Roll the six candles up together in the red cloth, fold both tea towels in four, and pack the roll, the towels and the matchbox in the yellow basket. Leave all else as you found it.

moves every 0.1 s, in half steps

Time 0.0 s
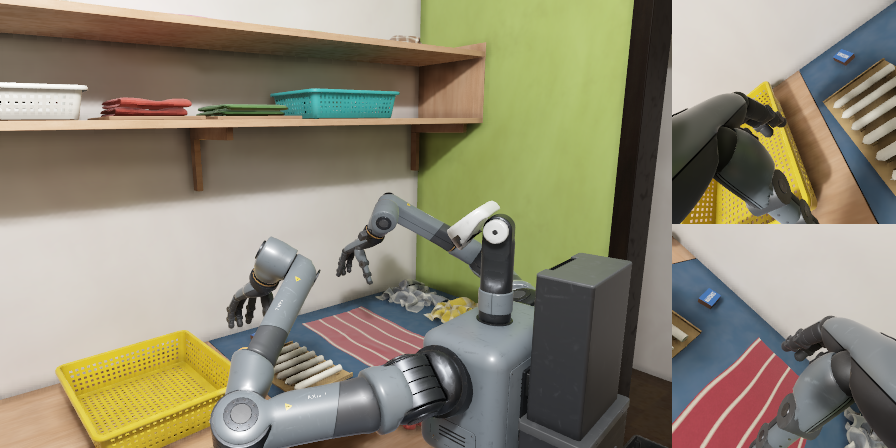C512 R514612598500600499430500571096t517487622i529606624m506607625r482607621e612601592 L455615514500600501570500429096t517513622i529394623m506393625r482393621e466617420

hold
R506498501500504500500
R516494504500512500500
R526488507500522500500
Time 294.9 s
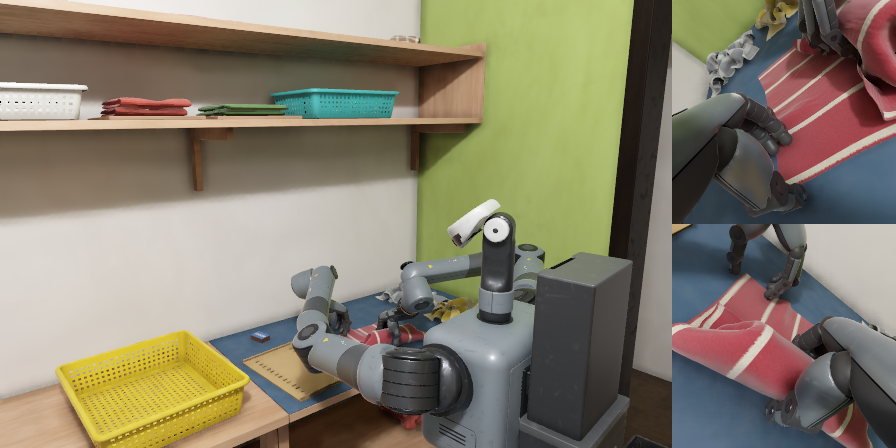C512 R539662587497600504451495587029t517524624i526569625m506571625r483595621e638600588 L498662606499600508425504434045t517484623i526422625m506423624r485422621e491622501

L506502506i499505500m500505500r500505500
L504502505t501495500i499506500m500505500r500505500
L504502505t500496500i499506500m500505500r500505500
L504502505t500496500i499506500m500505500r500506500
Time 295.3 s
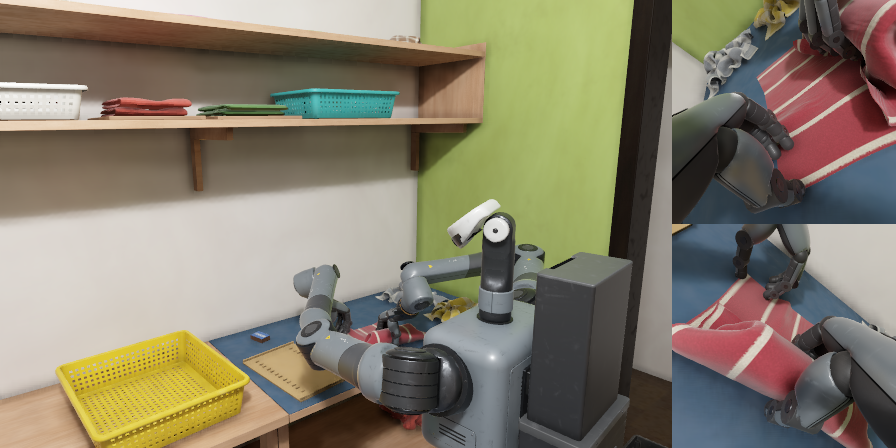C512 R539662587497600504451495587029t517524624i526569625m506571625r483595621e638600588 L500662607498600506425503434032t517479624i526430625m506430624r485430621e493621503

L504502505499500502500t500496500i499506500m500505500r500506500
L504504505t500495500i499506500m500505500r500506500
L502504505t500495500i499507500m500505500r501506500
L502504505t500495500i499507499m500505500r501506500
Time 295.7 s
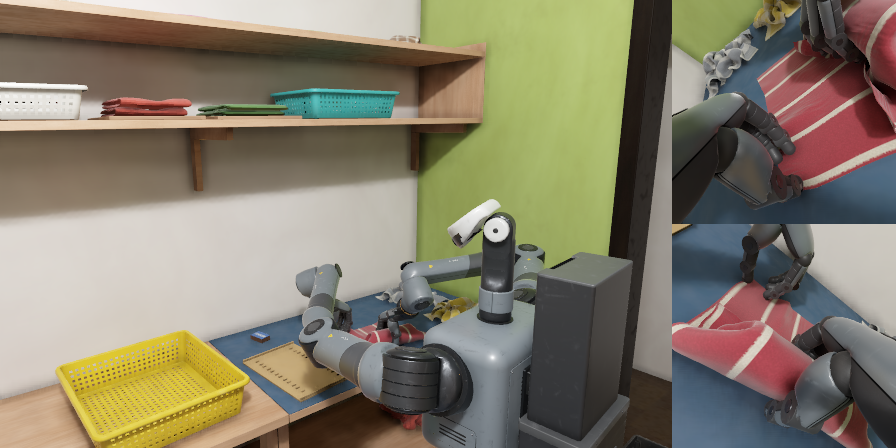C512 R539662587497600504451495587029t517524624i526569625m506571625r483595621e638600588 L501662607498600506425502434022t517475624i525435625m506436624r486437621e494621504

L502504505t500495500i499507499m500505500r501506500
L503504504t500495500i499507499m500505500r501506500
L503504504t500495500m500505500r501506500
L503504504t500494500i499506500m500505500r501506500
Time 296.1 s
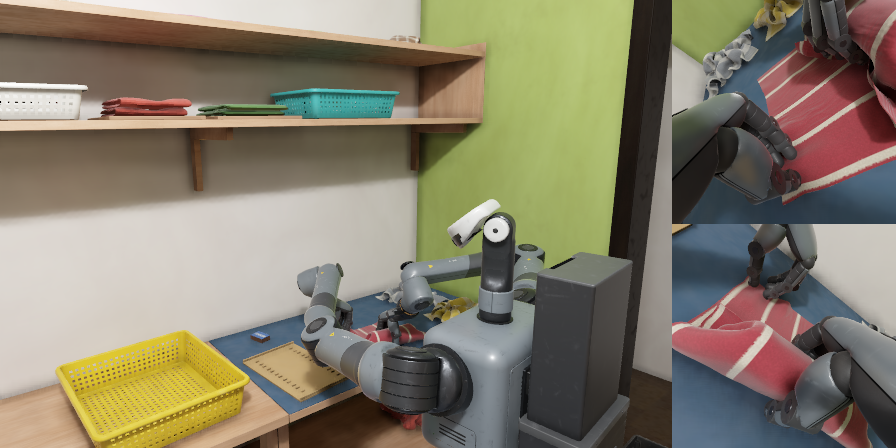C512 R539662587497600504451495587029t517524624i526569625m506571625r483595621e638600588 L502662609498600506425502434010t517469624i524443625m506443625r487445621e496620505

L503504504t500494500i499505500m500505500r501506499
L503504506t500492499i499506500m500505500r500505499
Li499507499m500505500
Lt501497499m500505500r500502500
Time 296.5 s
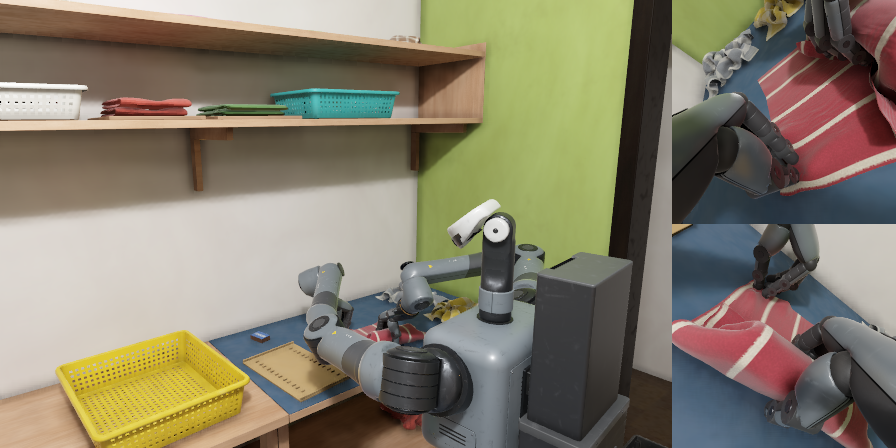C512 R539662587497600504451495587029t516524624i526569625m506571625r483595621e638600588 L503662609497600506425502434000t516464624i524449625m506449625r487452621e497620506

Lt501493498m500501499
Lt501488497i500505498m500501499
Lt501484495i499507497m500502498
hold
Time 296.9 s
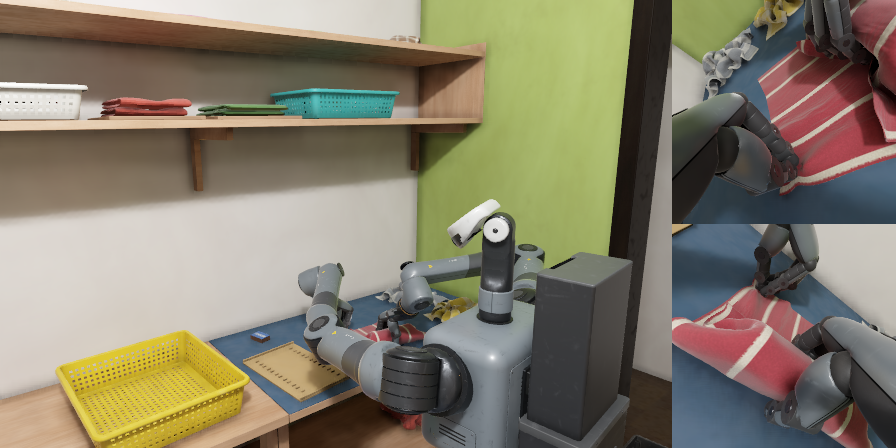C512 R539662587497600504451495587030t516524624i526569625m506571625r483595621e638600588 L502662609497600506425502434000t516460623i524451624m506451624r487453621e497620506

hold
hold
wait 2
L500498500
L500494500
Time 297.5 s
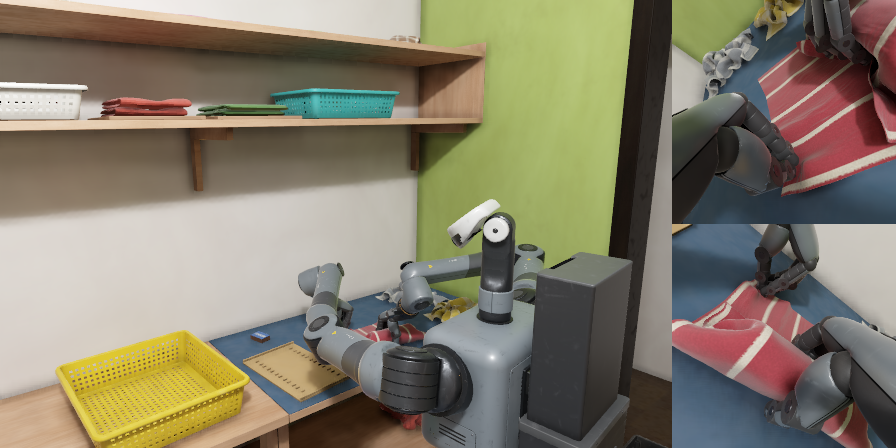C512 R539662587497600504451495587030t516524624i526569625m506571625r483595621e638600588 L502662609497600506425502434000t515459623i524451624m506451624r487453621e497620506

L502488501
L502484501
L501486498
L500492500
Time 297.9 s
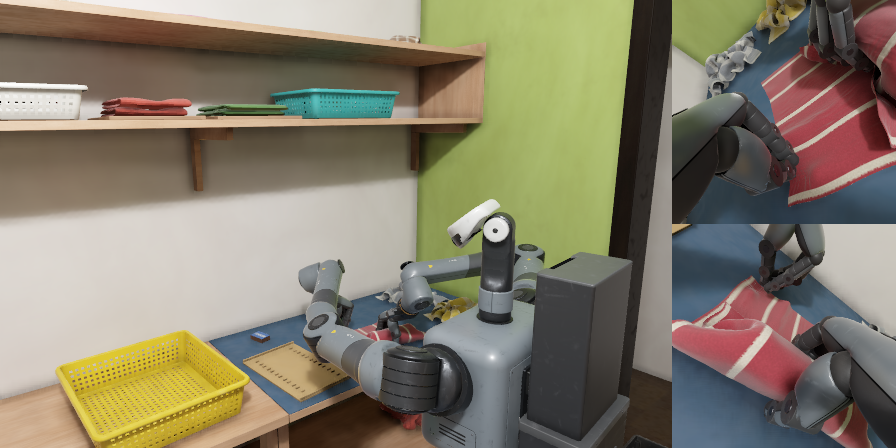C512 R539662587497600504451495587030t517524624i526569625m506571625r483595621e638600588 L503659609497600506425502434000t516459623i524450625m506451624r487453621e497619506

L500496500i500506497m500502499r500496500
hold
hold
hold
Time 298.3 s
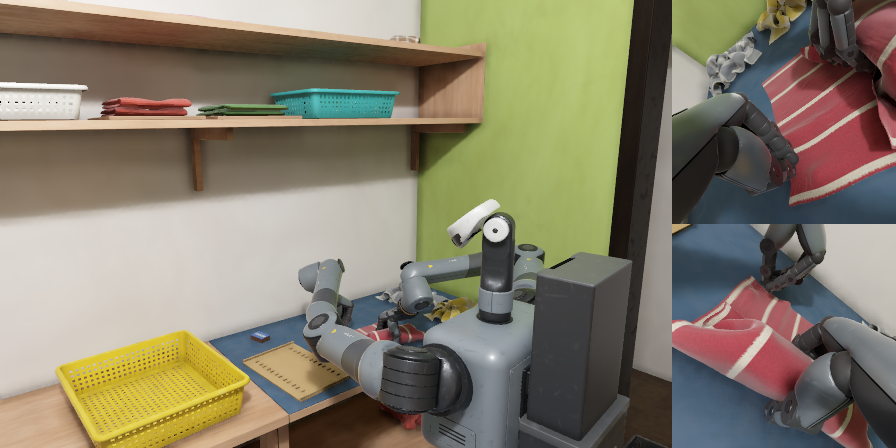C512 R539662587497600504451495587030t517524624i526569625m506571625r483595621e638600588 L503659609497600506425502434000t516458623i524449624m506450624r487449621e497618506

L499500497t502493497i500503498m500499499r500497501
L497500496t501508500i501489501m500491500r499490501
L497502496501500498500t500525501i502478502m500474502r498480501
L498502495t500529501i503472500m500471501r498477500
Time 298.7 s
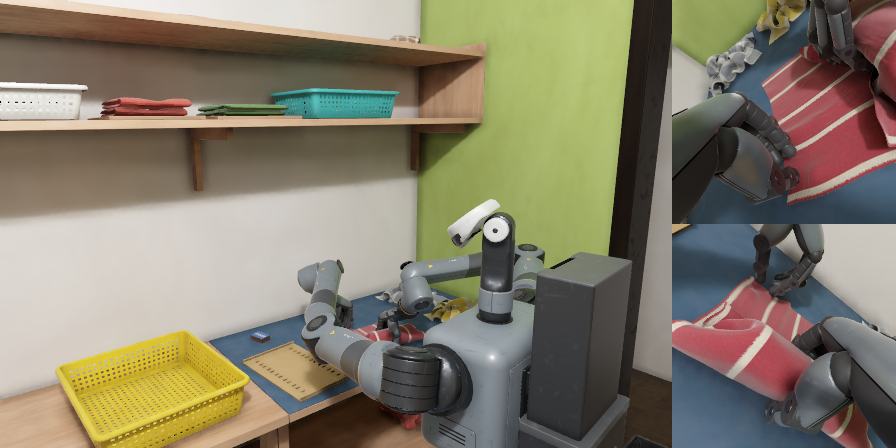C512 R539662587497600504451495587030t517524624i526569625m506571625r483595621e638600588 L502659609498600506425503434022t516472623i525434626m506433625r486434622e496619505

L497502494t500522500i502481499m500480500
L497502494i501490499m500491499r499490499
L498502492501500498500t500503500r499494499
L498502492i500499500m500499500
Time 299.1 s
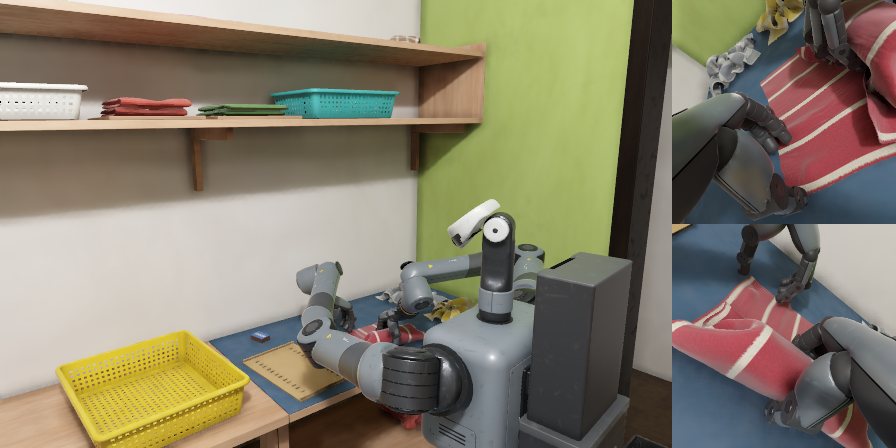C512 R539662587497600504451495587030t517524624i526569625m506571625r483595621e638599588 L502659607498600507425503434052t516487623i527419625m506419625r484420621e493621503

hold
L499500497
L499500497498500499500
hold
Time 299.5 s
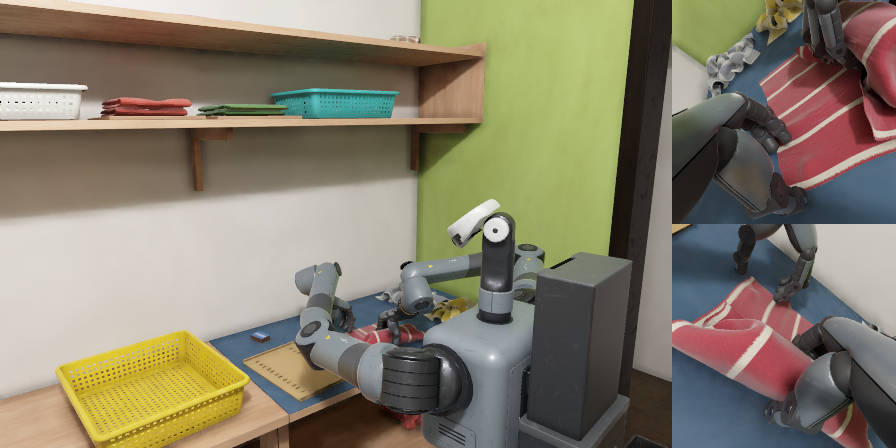C512 R539662587497600504451495587030t516524624i526569625m506571625r483595621e638600588 L501660606499600506425503434052t516487623i527419625m506419625r484419621e493621502

hold
hold
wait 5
L500502500
L500504500
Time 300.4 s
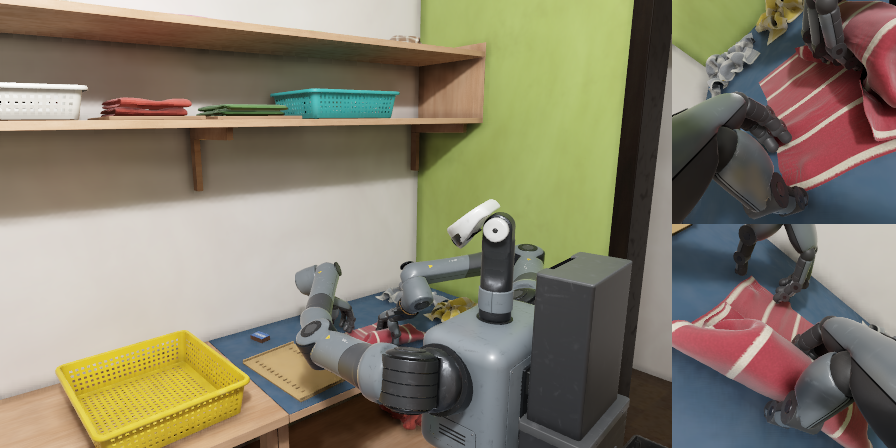C512 R539662587497600504451495587030t516524624i526569625m506571625r483595621e638600588 L501660606499600506425503434052t516487623i527419625m506419625r484419621e493621503

L500506500
L500508500
L500508500
L500506500
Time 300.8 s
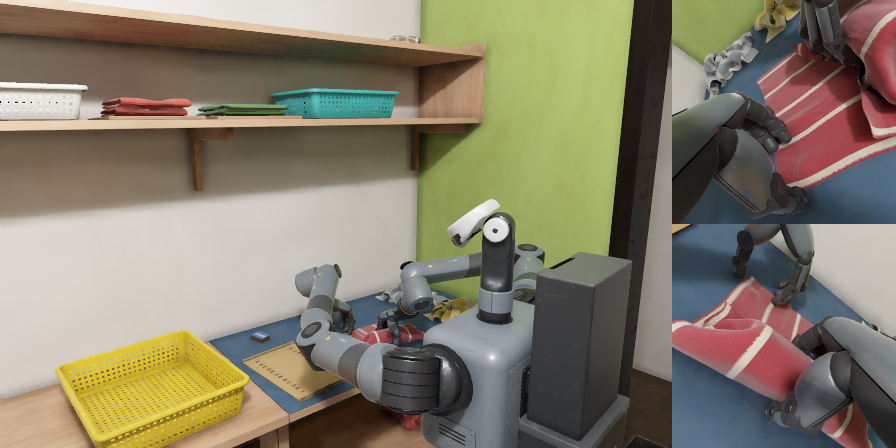C512 R539662587497600504451495587030t516524624i526569625m506571625r483595621e638600588 L501662607499600506425503434052t516487623i527419625m506419625r484419621e493622503

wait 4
L500502500
L500506500
L500508500
Lt501500500
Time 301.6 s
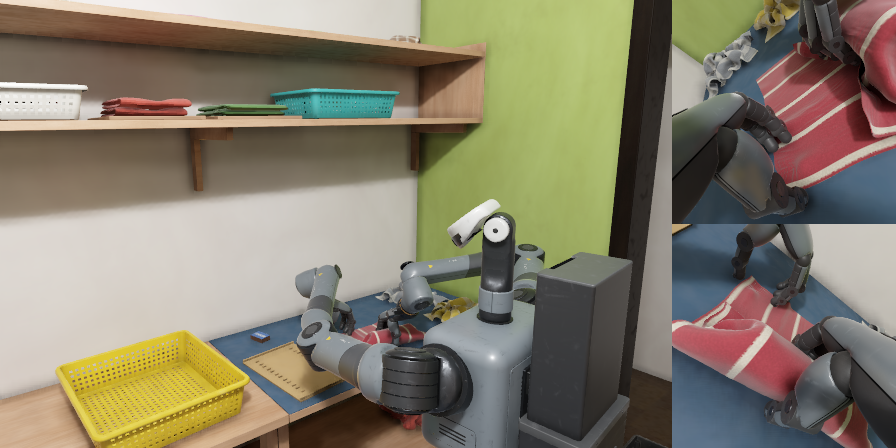C512 R539662587497600504451495587030t516524624i526569625m506571625r483595621e638600588 L501662607499600506425503434052t516488623i527419625m506419625r484419621e493622503

hold
hold
L500506500t501500501
L500506500501500498500
hold
L500508500
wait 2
